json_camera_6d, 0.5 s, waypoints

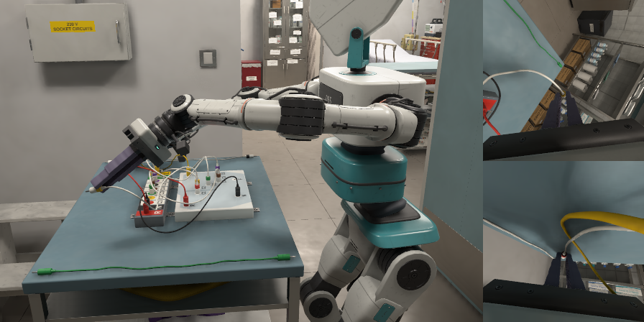R -399 8 1557, -76 44 48, -37 30 -88, 13. L -320 53 978, -75 65 -10, -27 -43 -86, 13. Base. Camera 523, -2 -95 -32
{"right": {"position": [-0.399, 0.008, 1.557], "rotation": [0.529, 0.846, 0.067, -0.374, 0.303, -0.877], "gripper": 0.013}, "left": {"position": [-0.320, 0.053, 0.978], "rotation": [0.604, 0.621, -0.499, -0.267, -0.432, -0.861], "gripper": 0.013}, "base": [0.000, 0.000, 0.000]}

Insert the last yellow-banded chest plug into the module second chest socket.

{"right": {"position": [-0.399, 0.009, 1.557], "rotation": [0.530, 0.845, 0.066, -0.373, 0.303, -0.877], "gripper": 0.000}, "left": {"position": [-0.282, 0.002, 1.034], "rotation": [0.110, 0.188, -0.976, -0.673, -0.709, -0.212], "gripper": 0.000}, "base": [0.000, 0.000, 0.000]}
